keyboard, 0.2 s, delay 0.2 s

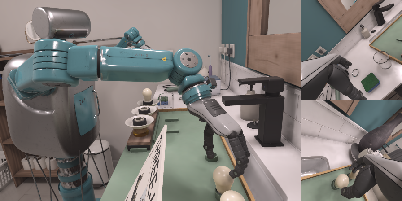R 130 257 372, 0 100 0, 44 0 -90, 56, tips 15 11 124, 24 82 125, 7 83 126. L -3 141 1178, 0 100 0, -99 0 11, 96, tips 15 12 123, 21 -106 124, 4 -106 125. Base. Camera 368, -3 28 96, 100 9 0

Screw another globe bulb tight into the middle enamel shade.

R> f12
